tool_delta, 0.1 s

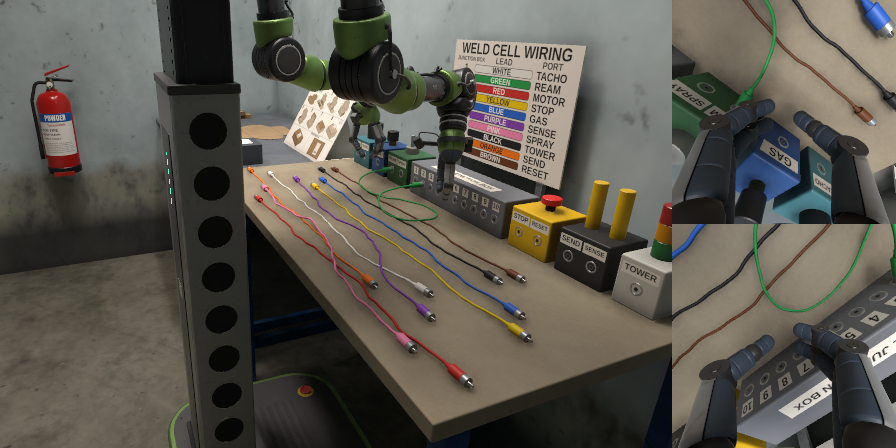R 265 353 1132, 2 98 19, 12 -19 97, 21, tips 0 -19 145, 12 19 147, -12 19 146. L 103 354 1491, 10 99 -7, -84 13 53, 21, tips 0 19 145, 12 -18 146, -12 -18 146. Base. Camera 436, 1 37 93, 100 -2 0

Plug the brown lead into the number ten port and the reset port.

R476444491497495523501t500500500i500499500m500500500 L498520499496497476501t500500500i500501500m500500500 B500500500
